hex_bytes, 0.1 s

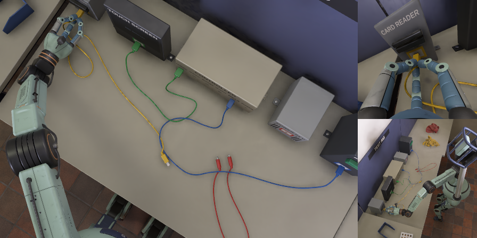R -344 1132 466, 46 16 87, 44 81 -38, 5, tips 0 -9 145, 5 6 144, -15 4 147. Base. Camera 1184, 0 99 11, 100 0 0

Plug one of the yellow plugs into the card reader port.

800800800800800800FAE800800800800800800800800800800800800
